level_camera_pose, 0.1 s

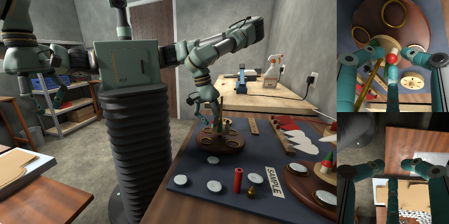R -343 109 390, 0 100 0, -72 0 -69, 31, tips 0 -23 146, 20 12 147, -20 12 146. L 160 251 547, 24 97 -9, -91 25 33, 30, tips 0 23 146, 20 -11 146, -20 -11 147. Base. Camera 352, -2 35 94, 100 6 0
R414527348500600500428500431031t500500500i500500500m500500500 L540563387524597491409525533030t500500500i500500500m500500500 B500500500

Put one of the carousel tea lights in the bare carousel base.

R414527348500600500428500431030 L540563387524597492409525533031t500501500
